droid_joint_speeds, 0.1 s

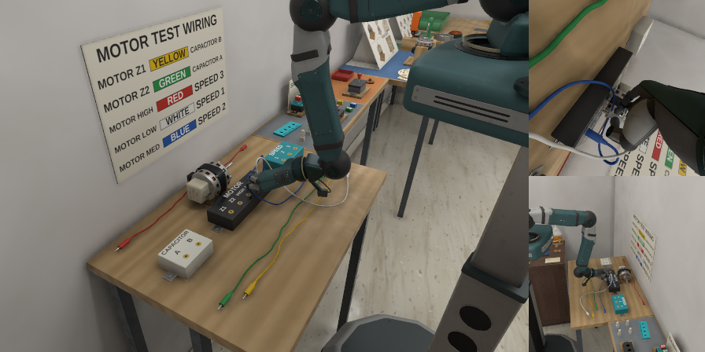R joints -28 92 106 -89 -78, 494 193 911, 90 -19 -38, 19 98 -5, 1, tips 18 35 106, 19 56 108, 7 45 62. Torso joints 925. Camera -113 794 1492, 57 -60 -56, -72 -69 0

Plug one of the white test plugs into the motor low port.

[0.01, 0.04, -0.07, 0.02, 0.00, 1.00, 0.000, 0.000, 0.000, 0.000, 0.000, 0.000, 0.000, 0.000, 0.000, 0.000]
